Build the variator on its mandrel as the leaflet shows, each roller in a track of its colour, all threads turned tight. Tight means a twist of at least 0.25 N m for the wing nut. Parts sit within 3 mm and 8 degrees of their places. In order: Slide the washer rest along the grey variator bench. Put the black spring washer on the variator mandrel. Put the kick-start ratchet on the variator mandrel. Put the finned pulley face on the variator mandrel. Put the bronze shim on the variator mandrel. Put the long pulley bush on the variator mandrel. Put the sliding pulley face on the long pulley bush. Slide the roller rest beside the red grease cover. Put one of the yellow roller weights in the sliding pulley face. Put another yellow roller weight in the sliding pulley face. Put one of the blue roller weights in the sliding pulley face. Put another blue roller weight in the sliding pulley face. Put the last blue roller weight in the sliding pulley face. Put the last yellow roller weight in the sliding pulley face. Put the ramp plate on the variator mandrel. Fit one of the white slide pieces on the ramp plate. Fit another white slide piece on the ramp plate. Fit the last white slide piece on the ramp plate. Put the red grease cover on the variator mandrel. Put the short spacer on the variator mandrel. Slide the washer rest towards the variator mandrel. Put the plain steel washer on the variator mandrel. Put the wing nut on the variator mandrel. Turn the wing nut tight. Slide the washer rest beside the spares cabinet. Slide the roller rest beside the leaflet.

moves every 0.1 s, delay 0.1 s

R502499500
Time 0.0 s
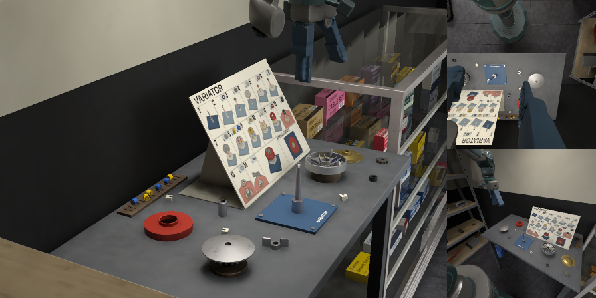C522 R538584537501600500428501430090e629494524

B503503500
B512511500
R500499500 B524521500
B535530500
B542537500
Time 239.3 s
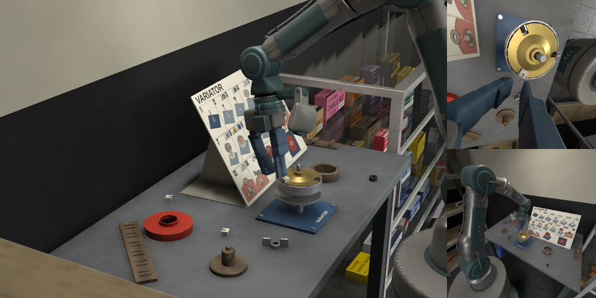C522 R530651575517596478580473446017e588537546

R481514492502460501500
R480515492502461501500
R480514492502461502500
R480514492502461502500
R480514492502461502500
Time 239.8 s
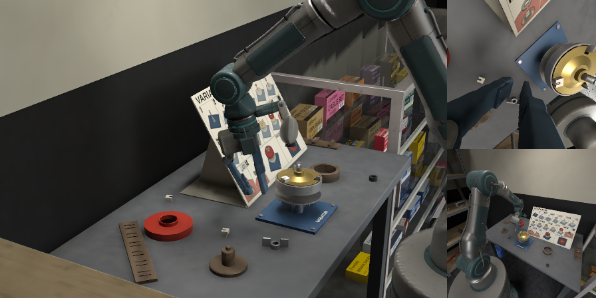C522 R518660571525597499595475518017e574542542

R479514492501461503500
R479514492501461503500
R479514492501461503500
R479514491501461503500
R479513491500462503500
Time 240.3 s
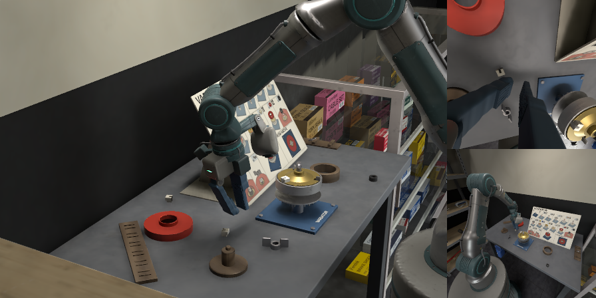C522 R507668567516597516561478576017e568545537

R480512492500464502500
R485509494500473502500
R490505496500482502500
R496501498500491502500
hold
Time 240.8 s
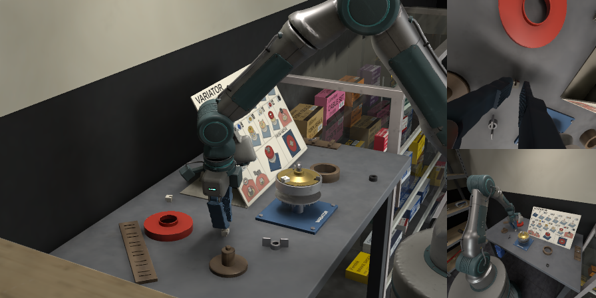C522 R499673564506598520524479595017e566546535

hold
hold
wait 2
R502499501
hold
hold
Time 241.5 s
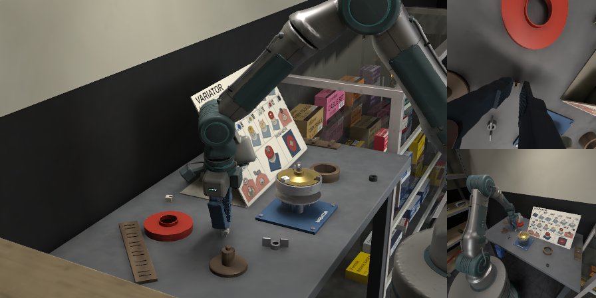C522 R499673564505598520524479595017e566546535

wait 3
R502502501
R502507502
R502511501
R502512500
R502510500
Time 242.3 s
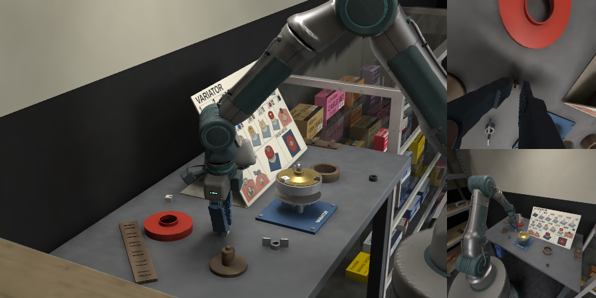C522 R499676565505598520524479595017e564547536

R501506500
R501502500
hold
hold
R501499500500500500483
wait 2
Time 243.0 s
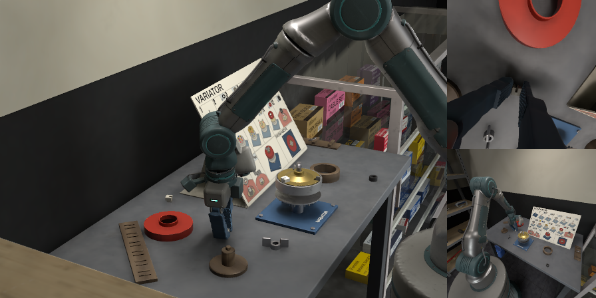C522 R500679564505598520524479595017e563548536

hold
hold
hold
hold
hold
R501497500
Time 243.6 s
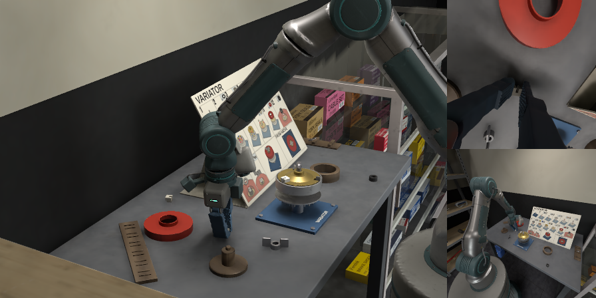C522 R500679564505598520524479595014e562548536

R502489501
R505481501500501500500
R510476501499507500500
R515476501499516500500
R518480501500527500500
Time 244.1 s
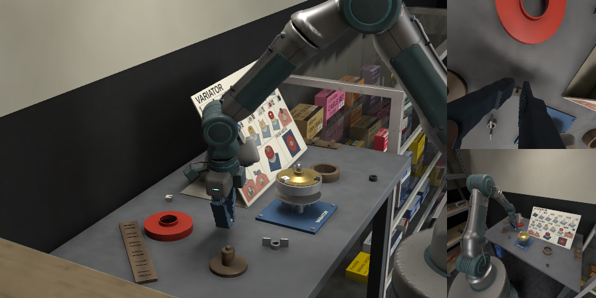C522 R503671565507598519534480592014e568544536

R520485501500534499500
R523487501500538499500
R525486502500539499500
R527485501500540500500
R527485501499539500500
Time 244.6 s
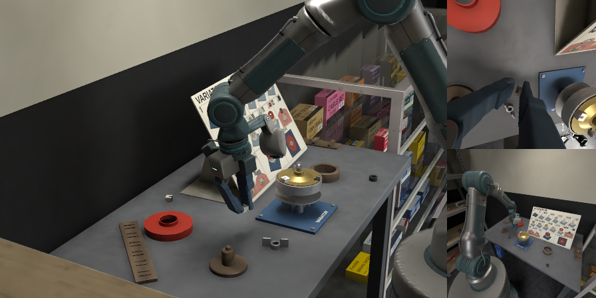C522 R514664565517598511584479550014e575541537

R527485501499539499500
R526484501499539499500
R525484501500539499500
R526485501500539500500
R525485501500539500500
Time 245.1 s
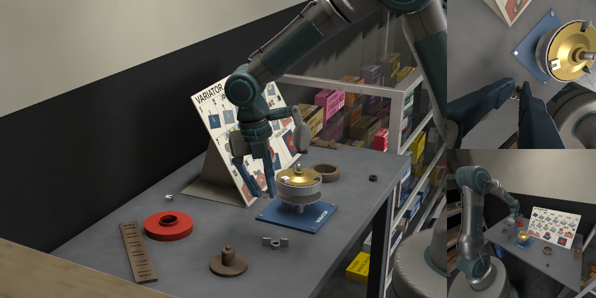C522 R526657566521598498597479490014e583537538

R525485501499540500500
R523486502499539499500
R521488502499539499500
R518490503500539500500
R516492504500539500500
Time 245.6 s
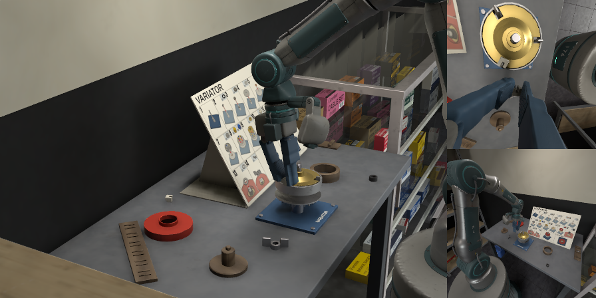C522 R538650567513598484562479424014e597532537

R517494506500538500500
R518494509500537500500
R520496514500537500500
R522499518500538500500
R519502521500537500500
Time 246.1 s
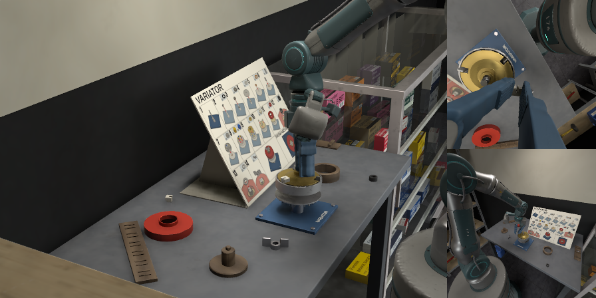C522 R546648571501598479506479403014e605530536

R516504520500535499500
R510504516501527499500
R506503510501518500500
R503500504501508500500
hold
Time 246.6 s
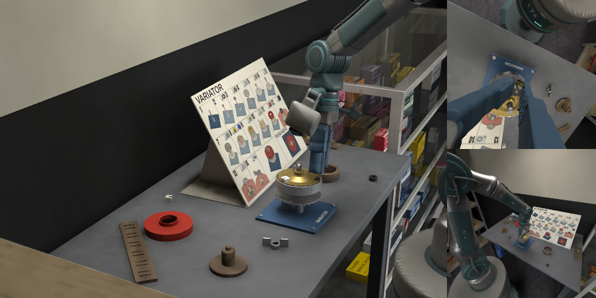C522 R552650579491598481459479411014e610530536

hold
R500499500500500500500
hold
hold
R501499499
hold
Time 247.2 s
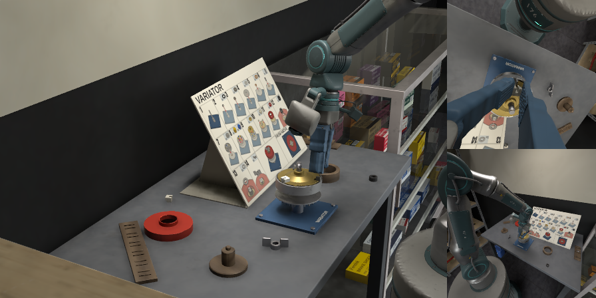C522 R552650580492598481459479411014e610530536

R501500498
hold
hold
R500499499500501500500
hold
hold
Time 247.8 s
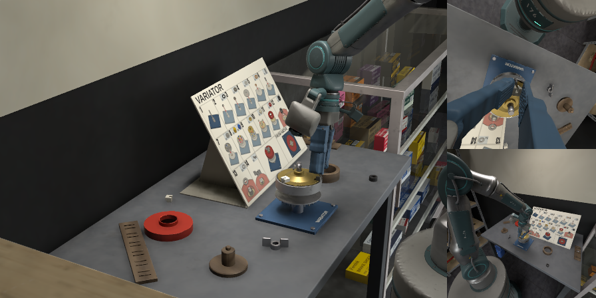C522 R552650579492598481458479412014e610530536

R501501499498499502500
R501503499496499503500
R501505499496500503500
R501505499
R502505499
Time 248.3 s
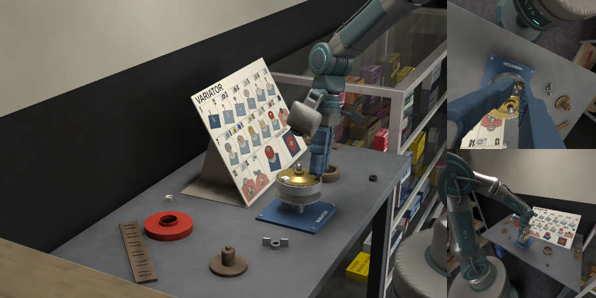C522 R552652579489597477459474412014e609530538

R502505499
R502504500
R501504500
hold
hold
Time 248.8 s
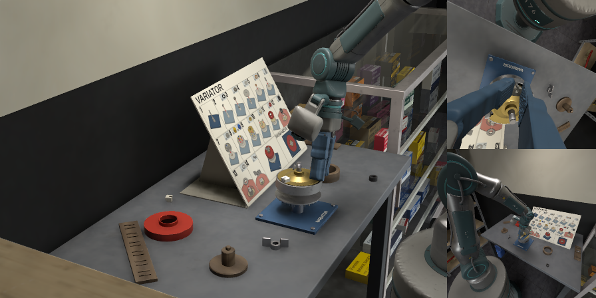C522 R553655579488596476459474413014e608530539

hold
R500499498500502500500
R500499498500504500500
R500499497500505500500
R500499497500505500500
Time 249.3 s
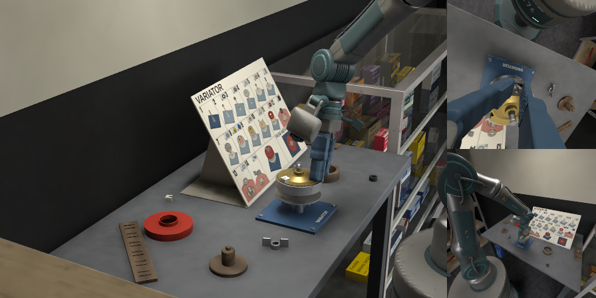C522 R552655579487596477456474414014e608530539

R500499498500504500500
hold
hold
R501499499500500500510
R501499499500500500503
hold
